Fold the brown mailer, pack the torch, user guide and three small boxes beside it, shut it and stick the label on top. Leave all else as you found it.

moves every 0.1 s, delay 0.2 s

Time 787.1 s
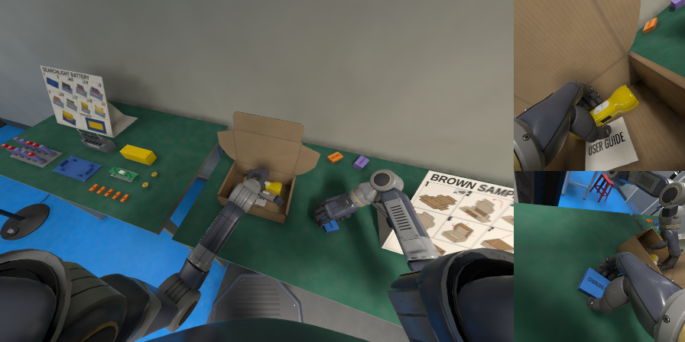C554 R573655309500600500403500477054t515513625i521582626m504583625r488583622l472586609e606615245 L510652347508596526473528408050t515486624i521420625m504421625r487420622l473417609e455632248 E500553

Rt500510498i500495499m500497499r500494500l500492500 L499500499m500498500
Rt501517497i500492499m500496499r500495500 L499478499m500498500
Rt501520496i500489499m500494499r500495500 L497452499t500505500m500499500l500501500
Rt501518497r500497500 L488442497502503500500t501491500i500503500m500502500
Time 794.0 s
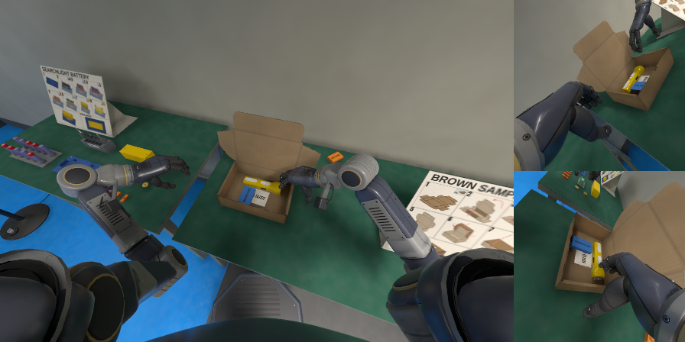C554 R544628322499600501425499566091t515494625i521600626m504599625r487600622l472599605e608613253 L438619330534590526429543444050t515486625i521421625m504421625r488420622l473418609e445628263 E500553

R559502518499520499500
R555502533499521499500e510491505
R550502543500521499500e513488516
R547502546500520499500
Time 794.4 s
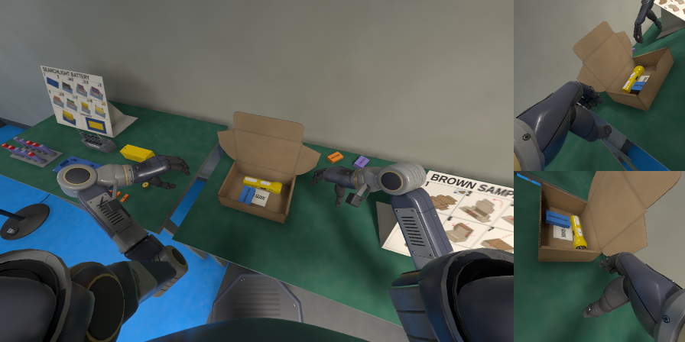C554 R570628329499600500447500585091t515494625i521600626m504599625r487600622l472599605e610612244 L438619330534591526429543444050t515486625i521421625m504421625r488420622l473418609e445628264 E500553

R546502546501520500500
R544503542501522499500
R540504535500526497500
R537505530500529496500e503491522
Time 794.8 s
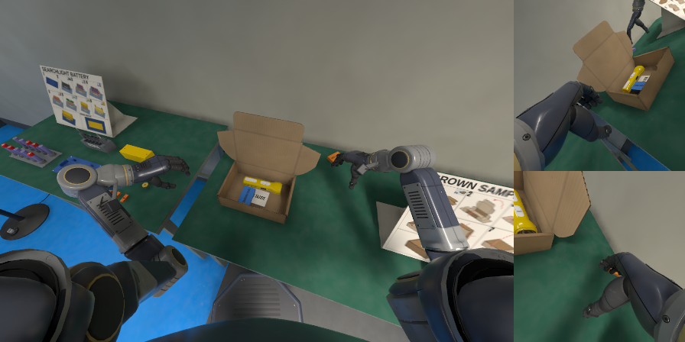C554 R590629349499600499476501597091t515494625i521600626m504599625r487600622l472599605e613607254 L438619330533591526429542444050t515486625i521421625m504421625r488420622l473418609e445628263 E500553

R535506528500530495500
R535507526499530495500
R535508525499531495500
R535508525499531495500
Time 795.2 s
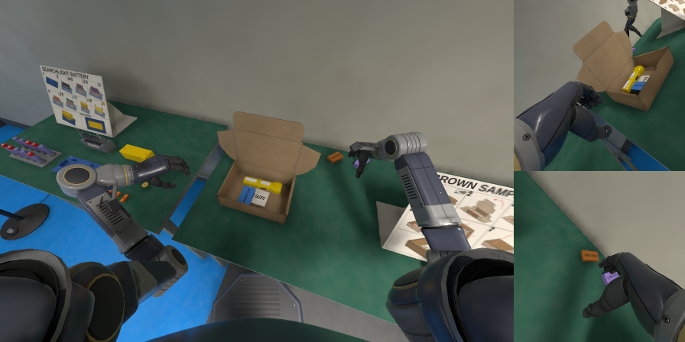C554 R606632362504600496520503598091t515494625i521600626m504599625r487600622l472599605e614603265 L438619330534591526429542444050t515486625i521421625m504421625r488420622l473418609e445628263 E500553

R535507526499531495500e493484535
R533509525499528495500e492482536
R531513524500524495500e488484535
R527519522500516496500
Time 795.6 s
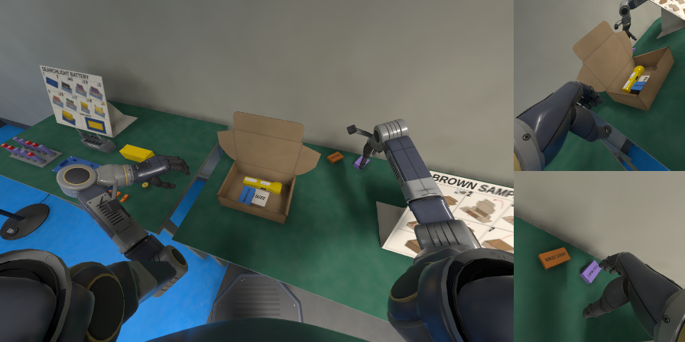C554 R621635374508599491561502579091t515494625i521600626m504599625r487600622l472599605e610597279 L438619330533591526429542444050t515486625i521421625m504421625r488420622l473418609e445628263 E500553

R523524520500507498500
R516520513
R507510505
hold
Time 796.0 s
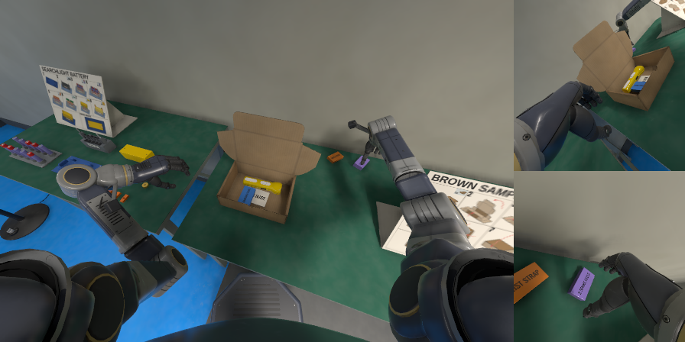C554 R631644382509599489572501569091t515494625i521600626m504599625r487600622l472599605e605592289 L438619330533591526429542444050t515486625i521421625m504421625r488420622l473418609e445628263 E500553

hold
hold
hold
hold
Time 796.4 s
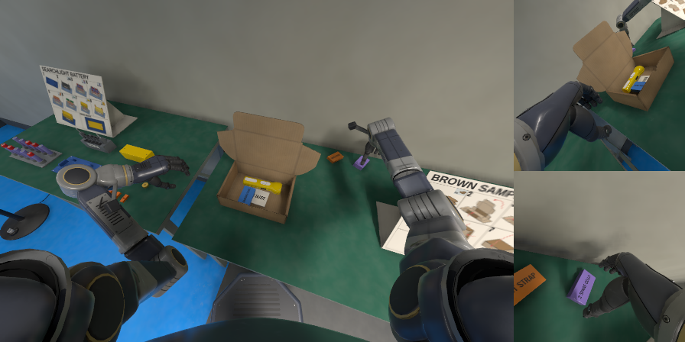C554 R631645383509599490572500570091t515494625i521600626m504599625r487600622l472599605e605592290 L438619330534591526429542444050t515486625i521421625m504421625r488420622l473418609e445628263 E500553

hold
R499499499
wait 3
R495512503
R491523507t500501500i500499500m500499500r500499500
R492524506t500505501i500498500m500498500
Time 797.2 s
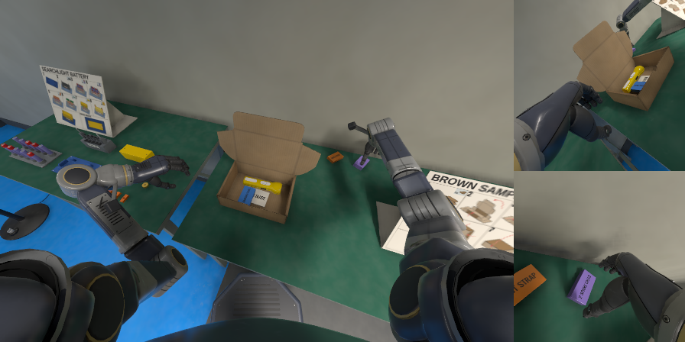C554 R630647384509599490572500570091t515494625i521600626m504599625r487600622l472599605e603593291 L438619330534591526429542444050t515486625i521421625m504421625r488420622l473418609e445628263 E500553

R496518502t500502500i500498500m500496500r500497500l500498501
R499509499t500503500m500498500r500497500
Rt500509501i500496501m500497500
Rt499500500i500499500m500499500
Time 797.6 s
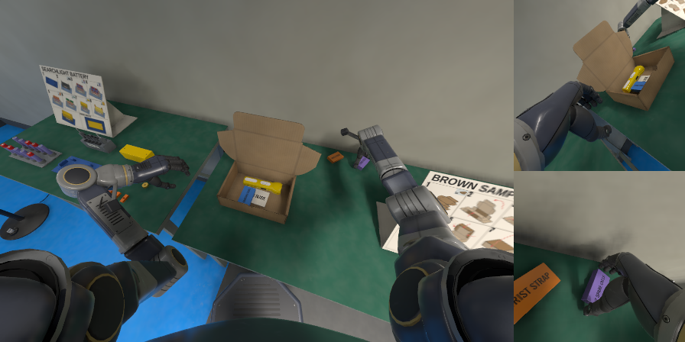C554 R628655385509599490572501570085t515497625i521598626m504596625r487597622l473598606e600594293 L438619330534591526429542444050t515486625i521421625m504421625r488420622l473418609e445628263 E500553

Rt500507501i500496501m500497501
Rt500496499i500500499m500501500
Rt500501500i500501500m500498500r500497500l500497501
Rt500507500i500498500m500497500
Rt501517501i500493501m500494500
Rt500498499i500499499m500499500
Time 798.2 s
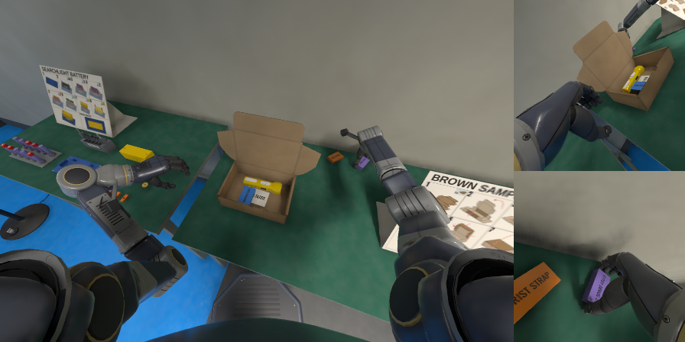C554 R628655385509599490572500570077t515502625i521596626m504593625r487594622l473595607e600594293 L438619330534591526429542444050t515486625i521421625m504421625r488420622l473418609e445628263 E500553

Rt500496499i500503499m500499500r500496500l500497501
Rt500502500i500499500m500497500
Rt501514500i500493501m500494500r500498500l500499501
Rt501518500i500490501m500493500r500496500l500497501
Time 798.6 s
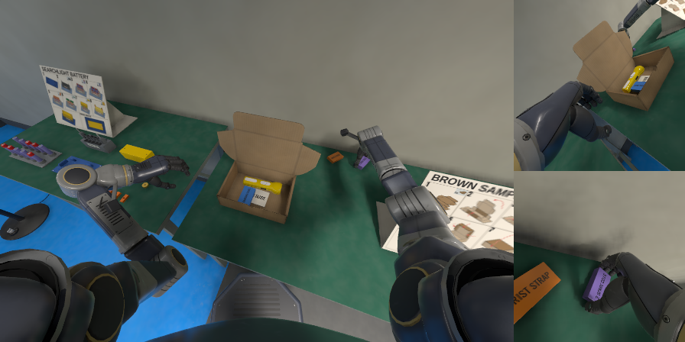C554 R628655385509599490572500570074t515504625i521594626m504592625r487591622l473592608e600594293 L438619330534591526429542444050t515486625i521421625m504421625r488420622l473418609e445628263 E500553

Rt500516499i500492500m500493499
Rm500492499l500496501
Ri500492500
Rt500517498r500497500
Rm500492499l500499500
hold
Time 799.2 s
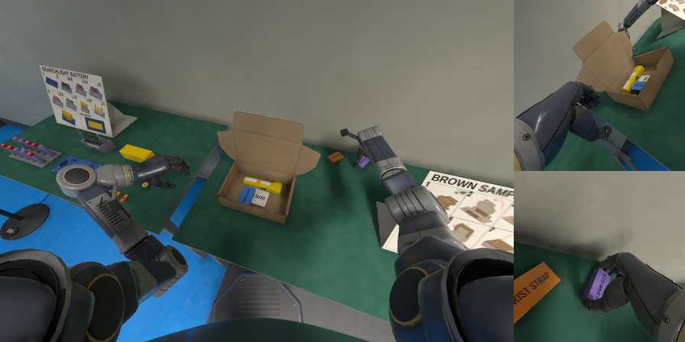C554 R628655385509599490572500570067t516508625i521590626m504590625r487590622l473588609e600594293 L438619330534591526429542444050t515486625i521421625m504421625r488420622l473418609e445628263 E500553

R499497499
R498487497
R495474495
R485462486e515499487
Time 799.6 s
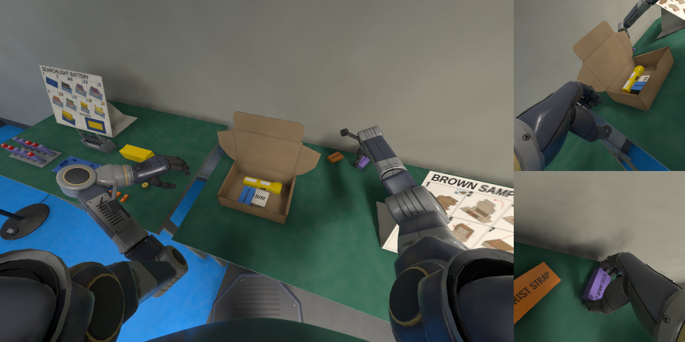C554 R628654385509599490572500570067t516508625i521590626m504589625r487589621l473588609e600594292 L438619330534591526429542444050t515486625i521421625m504421625r488420622l473418609e445628263 E500553

R475456477500499500500e517502481
R472465473500490501500e516509474
R471478473500479503500t498517499i500492500e515513468
R471488472500473504500e513515465
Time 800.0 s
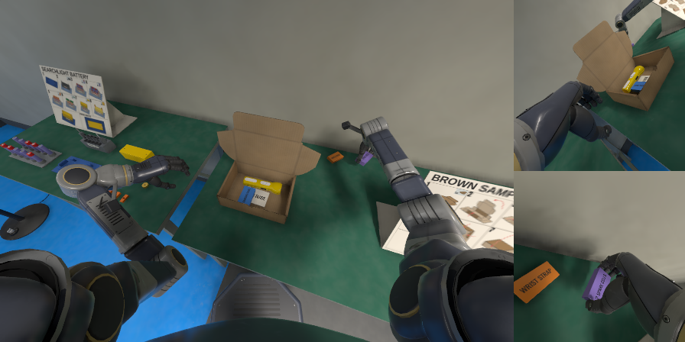C554 R619637377510599492567499574067t516508625i521590626m504589625r487589621l473588609e608596284 L438619330534591526429542444050t515486625i521421625m504421625r488420622l473418609e445628263 E500553

R470491472501471505500e509515465
R469492472501470505500e506513467
R469492472501470505500e505510470
R469492472501470505500
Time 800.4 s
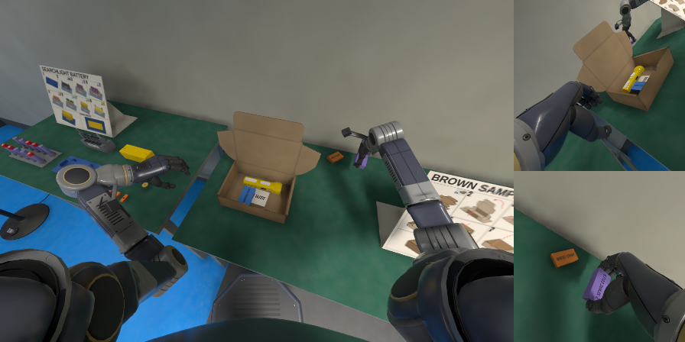C554 R608633367507600496537501593067t515507625i521589626m504589625r487589621l473588609e612603268 L438619330534591526429542444050t515486625i521421625m504421625r488420622l473418609e444628263 E500553

R469493471501470504500
R468494469501471504500
R465494467500472504500
R461495462500475502500e498507479
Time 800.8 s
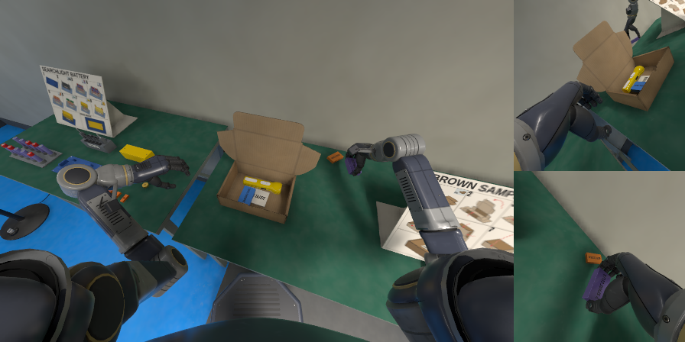C554 R595630355503600500493500600067t515507625i521589626m504589625r487589621l473588609e613607256 L438619330534591526429542444050t515486625i521421625m504421625r488420622l473418609e445628263 E500553

R457496457500479501500e495509477
R455497453499480501500e491511477
R454498454499480501500e490510480
R451498459500479500500e492508487
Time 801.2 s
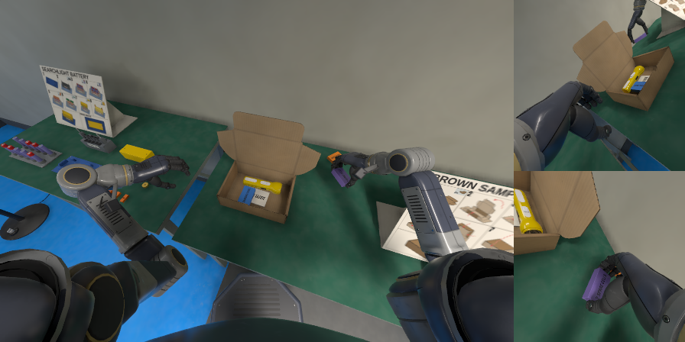C554 R578628337500600501459500591067t515507625i521589626m504589625r487589621l473588609e611611246 L438619330534591526429542444050t515486625i521421625m504421625r488420622l473418609e445628263 E500553

R447498466500478500500e494506498
R441499480501477499500e498502517
R437500495503476498500t500518499e500498537
R437500505504476497500e499494551
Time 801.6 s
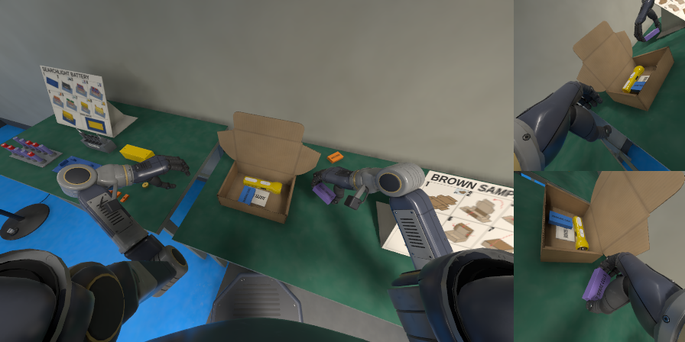C554 R553628321501600502429499570067t515507625i521589626m504589625r487589621l473588609e608614246 L438619330534591526429542444050t515486625i521421625m504421625r488420622l473418609e445628263 E500553

R437500509505476497500e493491557
R437499510505477498500e487489559
R440499510505478498500e481487557
R461499507504486499500
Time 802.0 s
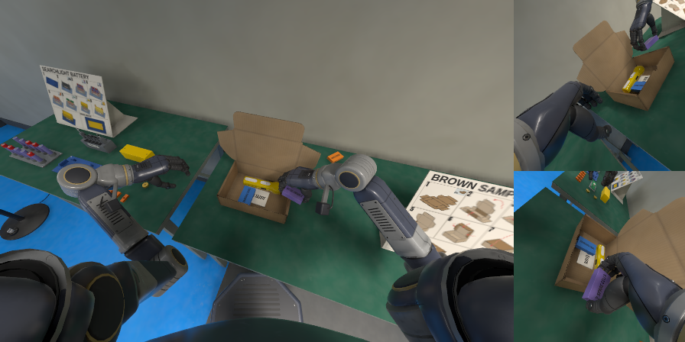C554 R529628323504600508410500544067t515507625i521589626m504589625r487589621l473588609e605610270 L438619330533591526429542444050t515486625i521421625m504421625r488420622l473418609e445628263 E500553

R485499502502495500500
hold
hold
hold
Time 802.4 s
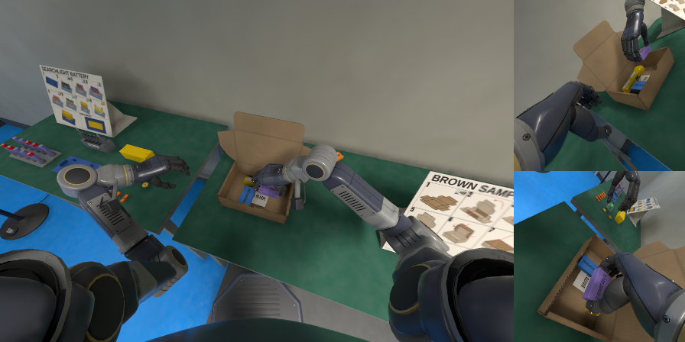C554 R516628325504599513404501528067t515507625i521589626m504589625r487589621l473588609e601607279 L438619330534591526429543444050t515486625i521421625m504421625r488420622l473418609e445628263 E500553

hold
R500520500
R500541499 L500499499
R500547498
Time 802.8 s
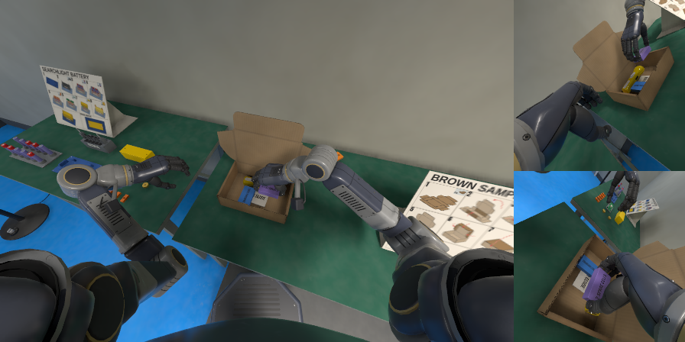C554 R516629325504599513404500528067t515507625i521589626m504589625r487589621l473588609e601609277 L438619330534591526429542444050t515486625i521421625m504421625r488420622l473418609e445628263 E500553

R500543498e496513479
R500533499e498508486
R500523499t501514499i499495500m501494500
R500511499t500505500i500498500m500498500r500499500
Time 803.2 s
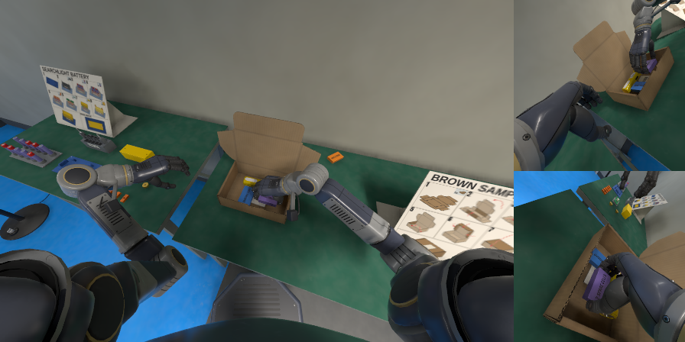C554 R515649325504599513404500528067t515507625i521589626m504589625r487589621l473588609e599616268 L438619330534591526429543444050t515486625i521421625m504421625r488420622l473418609e445628263 E500553

R500503499t500499500i500501500m500501500r500501500l500501500
Rt499498500i500502500m500502500r500503500l500502500
Rt499497500i500503500m500504500r500504500l500503500
Rt500496500i500504500m500504500r500505500l500504499
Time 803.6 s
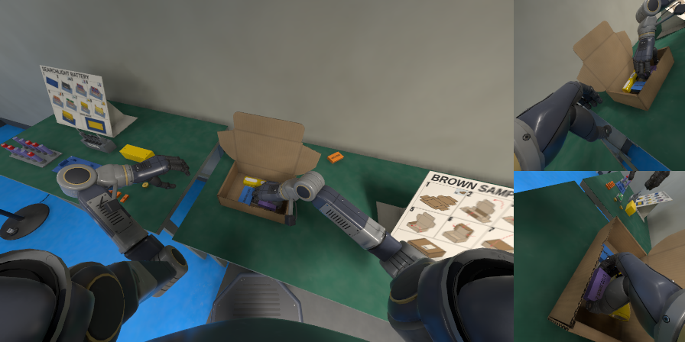C554 R515653325504599513404500528070t515506625i521591626m504590625r487590621l473588609e598616266 L438619330534591526429542444050t515486625i521421625m504421625r488420622l473418609e445628263 E500553

Rt500493500i500505500m500505500r500505500l500507497
Ri500503500m500503500
hold
hold
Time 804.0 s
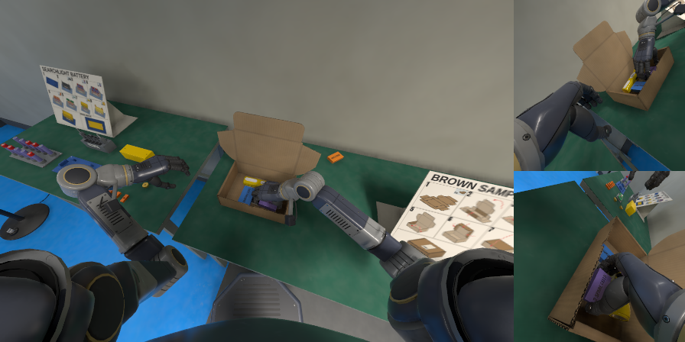C554 R515653325504599513404500528081t515500625i521596626m504595625r487596622l473593608e598616266 L438619330534591526429542444050t515486625i521421625m504421625r488420622l473418609e445628263 E500553

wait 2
R501495499
R501470499
R503446499500501500500t500503500i500497500m500496500r500496500l499496502
R516444497499506501500t500509500i500491500m500495500r500495500
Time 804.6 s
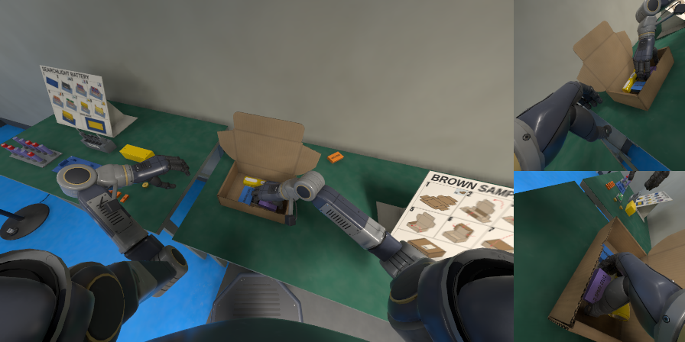C554 R516651325504599513404500528083t515498625i521596626m504596625r487597622l473594607e599615268 L438619330534591526429542444050t515486625i521421625m504421625r488420622l473418609e445628263 E500553

R532456493497512502500t500505500i500496500m500495500r500495500
R550474490496518502500t500503500i500496500m500495500r500495500e519498469
R563490488495523503500i500501500m500499500r500495500e517505449
R568498488494525503500t500504500i500497500m500499500e510508441
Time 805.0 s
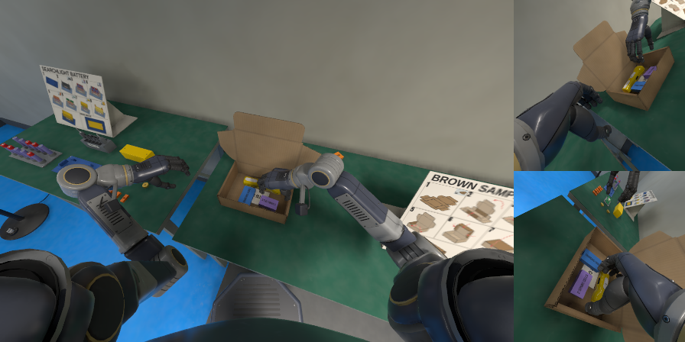C554 R525629323503599510408499540071t515504625i521590626m504591625r487592622l472590609e605612265 L438619330534590526429543444050t515486625i521421625m504421625r488420622l473418609e445628263 E500553

R567499491494525503500t500501500m500498500e503506448
R565500505496523502500t500503500i500498500m500498500e504499466
R562501520498520500500t501511500i500495500m500495500
R557501534500516498500t500501500i500499500m500499500
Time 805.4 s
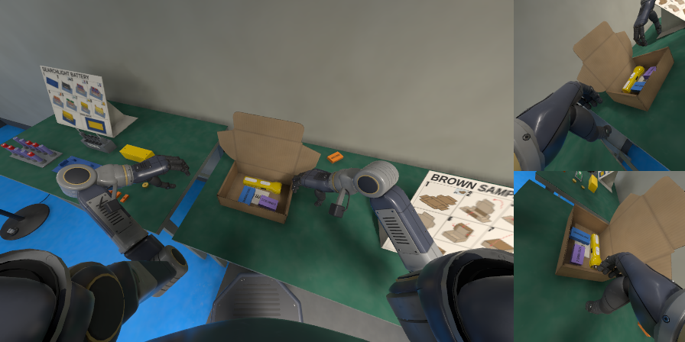C554 R554628321501600502429499570067t515506625i521588626m504589625r487587622l472590609e608614244 L438619330534590526429543444050t515486625i521421625m504421625r488420622l473418609e445628264 E500553

R551502543501513497500t500508500i500495500m500497500
R547503548502512496500t499495499i500502499m500501500
R543503550503512495500e512483528
R535506554504508494500i500503500e510482533
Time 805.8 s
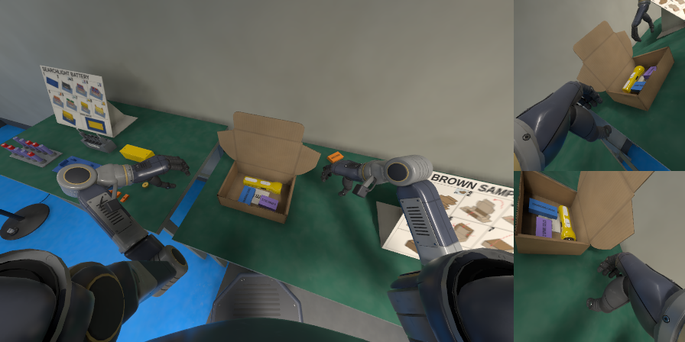C554 R577628337503600501447500585058t515512625i521584626m504586625r487587622l472590609e613609250 L438619330534591526429542444050t515486625i521421625m504421625r488420622l473418609e445628263 E500553

R526510559505503492500t500497500e504483539
R516514562506498489500e498485543
R508516562507496488500e492486545
R507519558507496489500e488488542
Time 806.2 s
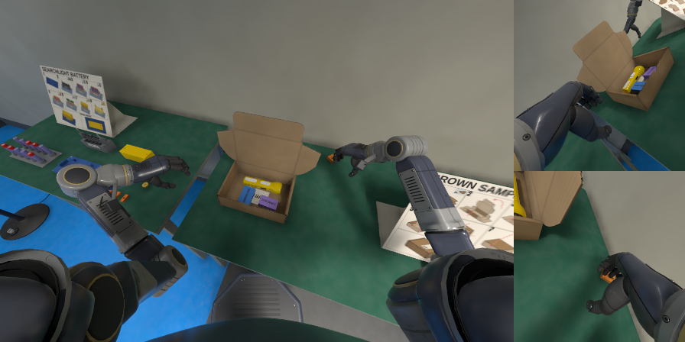C554 R591632362513599506455500589065t515507624i521587625m504587625r487587622l472590609e615601267 L438619330533591526429542444050t515486625i521421625m504421625r488420622l473418609e444628263 E500553

R510522551506496491500e485489537
R514526538
R516527524502499498500
R512517511
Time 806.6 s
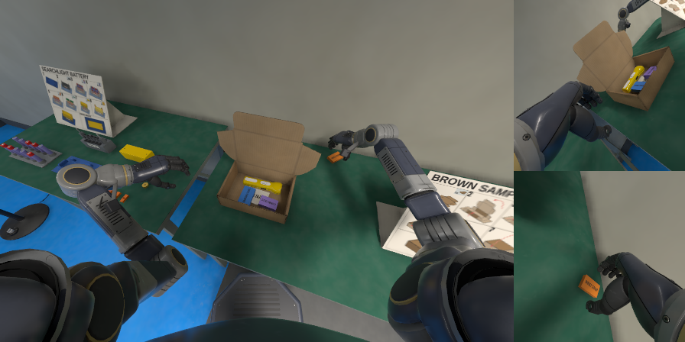C554 R596642388525596514450500586065t515506624i521587625m504587625r487587622l472590609e609596282 L438619330533591526429542444050t515486625i521421625m504421625r488420622l473418609e445628263 E500553

hold
hold
hold
R499511499t500505500i500496500m500496500r500496500l500496500
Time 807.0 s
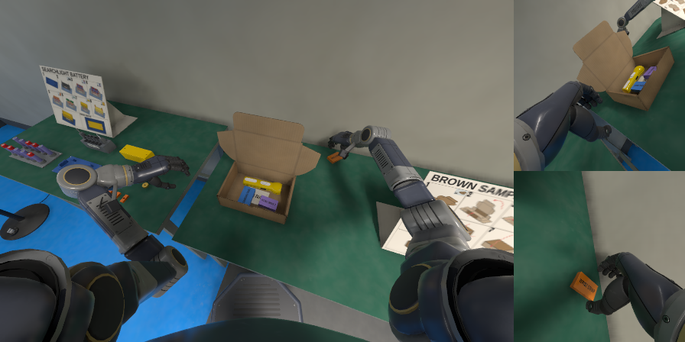C554 R599646391526595515449500586065t515506624i521587625m504587625r487587622l472590609e607596285 L438619330533591526429542444050t515486625i521421625m504421625r488420622l473418609e445628263 E500553

R498521499500499499500t501504500i500498500m500499500r500495500l500495500
R498521499t501511500i500495500m500497500
R499515498t500505500i500495500m500495500r500496500l500496500
R500507498i500497500m500498500
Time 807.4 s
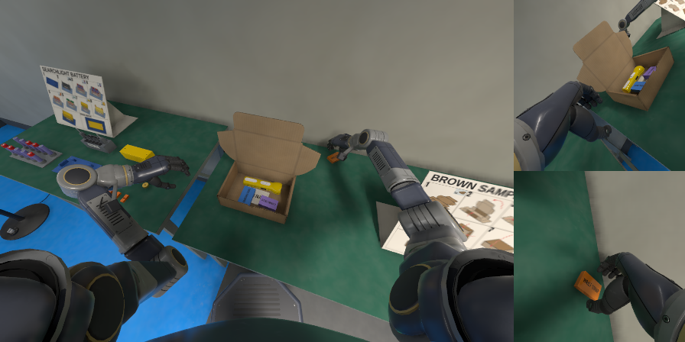C554 R599652391526595516449500586060t515510624i521584625m504585625r487583622l473585609e605598285 L438619330534591526429542444050t515486625i521421625m504421625r488420622l473418609e445628263 E500553

Ri500498500m500497500l500498500
Rt500504500i500498500m500499500
Rt501510499i500495500m500497500r500497500l500498500
Rt500501500i500499500m500499500
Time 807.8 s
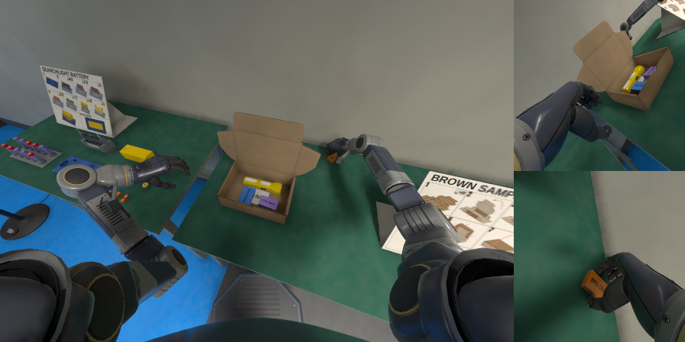C554 R599655391527595516449500586050t515515624i521580625m504581625r487580622l473582609e604599285 L438619330534591526429542444050t515486625i521421625m504421625r488420622l473418609e445628263 E500553

Rt500506499i500495499m500497499l500498500
Rt499496500i501500500m500498500
Rt500499500i500497500m500496500r500497500l500497500
Rt500502500m500499500
Rt501512498i500494499m500498499
Rt500501500i500499500m500499500
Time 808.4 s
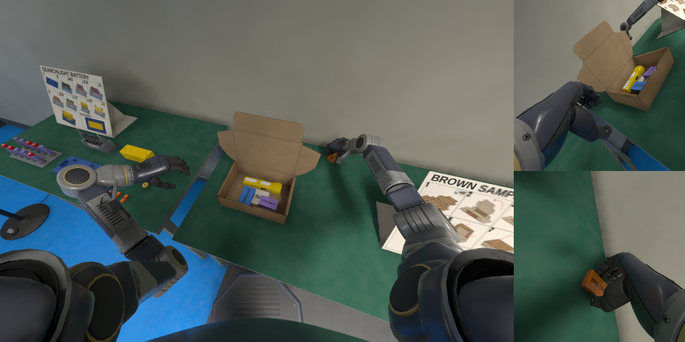C554 R599655391527595516449500586042t515519624i521576625m504577625r487577622l473579609e604599285 L438619330534591526429542444050t515486625i521421625m504421625r488420622l473418609e445628263 E500553

Rt500506499i500495499m500497500r500495500l500495500
Rt501512498i500490499m500496500
Rt501517496i500489498m500495499
Rt502517496i499489498m500495499r500498500l500498500
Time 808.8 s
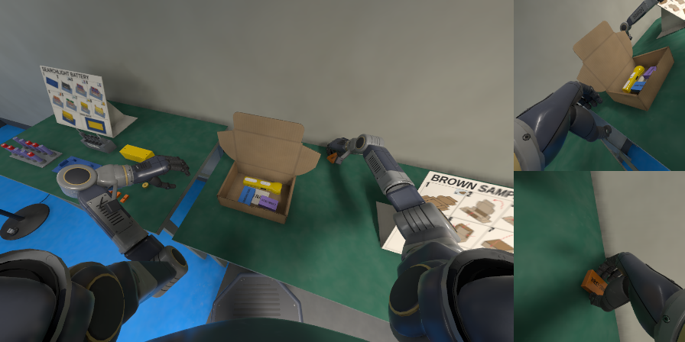C554 R599655391527595516449500586037t515522624i521574625m504575625r487573622l473575609e604599285 L438619330534591526429542444050t515486625i521421625m504421625r488420622l473418609e445628263 E500553

R499497499t502517496i499488498m500494499r500497500l500497500
R498486498
R495473494
R486460483t502517496i500485497r500499500l500498500e515494488
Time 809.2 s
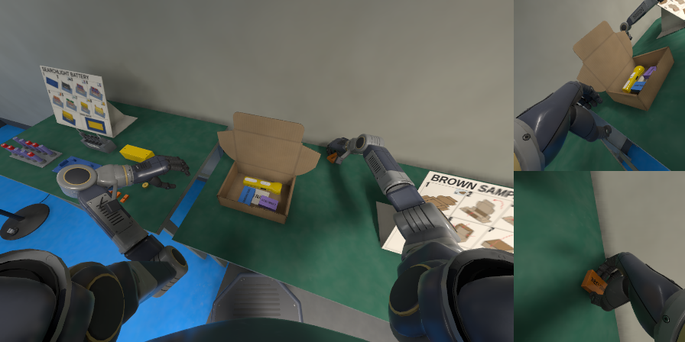C554 R599654391527595516449500586034t515524624i521574625m504573625r487569622l473571609e605599284 L438619330534591526429542444050t515486625i521421625m504421625r488420622l473418609e445628263 E500553

R479454470499500501500e518496480
R483462455497503505500e517504471
R491475443495505510500e514511463
R495483438494506512500e510514458
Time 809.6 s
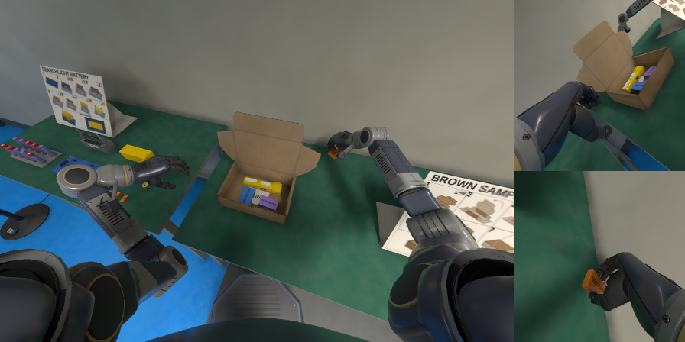C554 R592636379524596514450500587033t515525624i522574626m504571624r487567622l473569609e612598275 L438619330534591526429543444050t515486625i521421625m504421625r488420622l473418609e445628263 E500553

R493486437493505512500e505514457
R483489438494500510500e499515461
R473492442495495507500e495515465
R463496447496491505500e492515471
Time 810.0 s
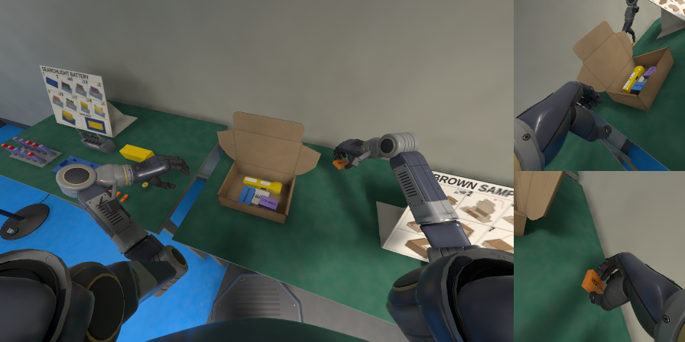C554 R589630355510599506456499590033t515524624i522573626m504571624r487567622l473569609e614605256 L438619330534591526429542444050t515486625i521421625m504421625r488420622l473418609e444628263 E500553

R456498450496489504500e489514476
R453498452497488503500e488513480
R451498456497488503500e488512485
R444499468499486501500e490509499
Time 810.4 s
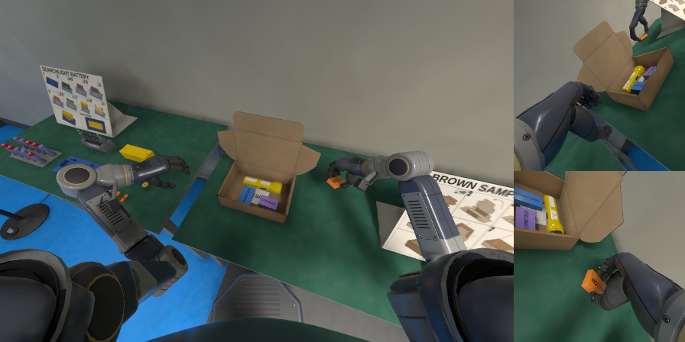C554 R571628330503600502442500582033t515524624i522573626m504571624r487567622l473569609e610612244 L438619330534591526429542444050t515486625i521421625m504421625r488420622l473418609e445628263 E500553

R438499483502484499500e493506517
R435500498505484497500e495502536
R435500508507484496500
R435499512507484496500
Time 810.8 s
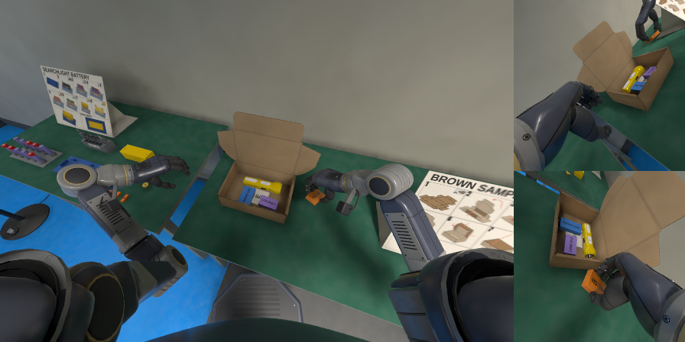C554 R549628321503600505428499569033t515524624i522573626m504571624r487567622l473569609e606615251 L438619330533591526429542444050t515486625i521421625m504421625r488420622l473418609e445628264 E500553

R435499513507484496500
R435500513508484496500
R436500513508484496500e472486556
R436500513508484495500e467482554
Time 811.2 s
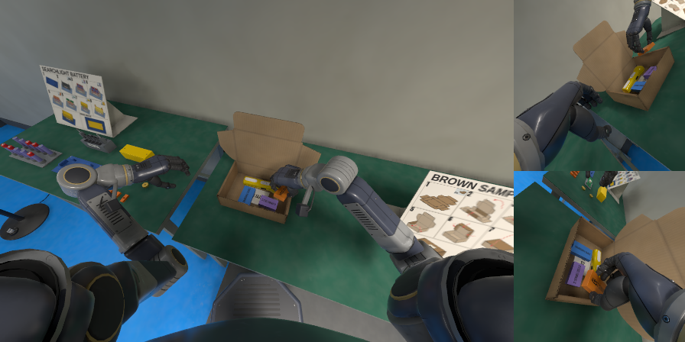C554 R517628327508598518412498547033t515524624i522573626m504571624r487567622l473569609e598611276 L438619330533591526429542444050t515486625i521421625m504421625r488420622l473418609e445628263 E500553

R440499513508485496500e464482546
R463499508505491498500
R488499502502497500500
hold
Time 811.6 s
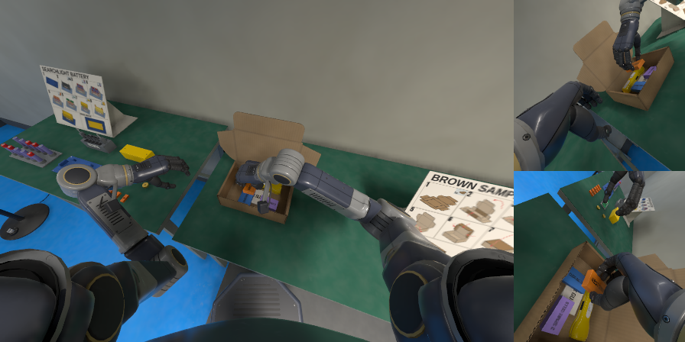C554 R494628331509595528404501529033t515524624i522573626m504571624r487567622l473569609e585605294 L438619330534591526429542444050t515486625i521421625m504421625r488420622l473418609e445628263 E500553

Rt503518496i498485497m500497500
hold
hold
R501500500
